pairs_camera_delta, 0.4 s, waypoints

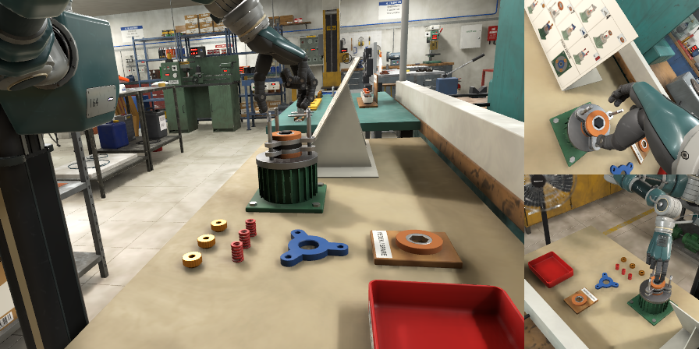R 40 -133 712, 5 96 28, 92 -15 35, 65, tips 15 7 124, 23 87 125, 7 87 125, -10 40 66, -21 39 60. Base. Camera 264, -7 -96 -28

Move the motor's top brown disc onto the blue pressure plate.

position x=+4 y=+51 z=+14 rotation rx=+0.1 ry=+0.0 rz=-0.1 grip=+1 thumb thumb_x=+0 thumb_y=+0 thumb_z=+0 index index_x=+0 index_y=+0 index_z=+0 middle middle_x=+0 middle_y=+0 middle_z=+0 ring ring_x=+0 ring_y=+0 ring_z=+0 little little_x=-1 little_y=+0 little_z=+0 | base forward=+0 left=+0 turn_left=+0.0
